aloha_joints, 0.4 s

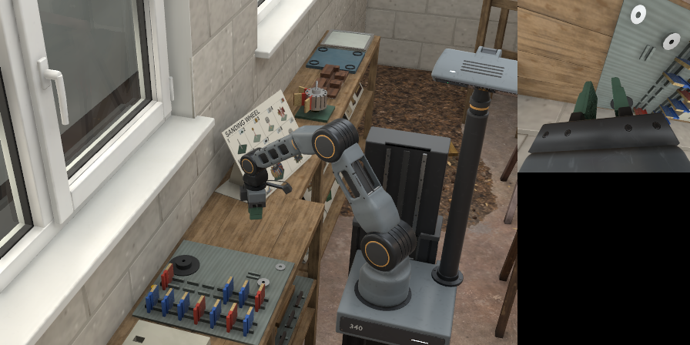R joints 114 32 97 0 51 -50, -137 -442 170, 0 -1 -100, 90 44 -1, 27. Torso joints 489. Base. Camera 1568 122 1437, -81 -26 -53, -31 95 0
[1.990, 0.558, 1.685, 0.001, 0.891, -0.871, 0.28, 0.489, 0.000, 0.000, 0.000]

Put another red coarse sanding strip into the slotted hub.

[1.893, 0.636, 1.597, 0.006, 0.905, -0.424, 0.28, 0.489, 0.000, 0.000, 0.000]
